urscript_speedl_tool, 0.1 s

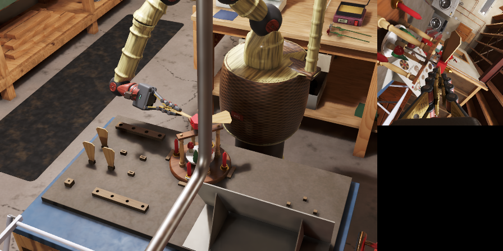R -71 1018 1378, 79 0 -61, 33 -84 43, 2. Base. Camera 1245, -2 62 79, 100 3 0

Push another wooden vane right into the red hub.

speedl(in_tool([0.002, -0.003, 0.018, 0.00, 0.00, 0.00]), a=5)
rq_move(255)
set_base([0.000, 0.000, 0.00])
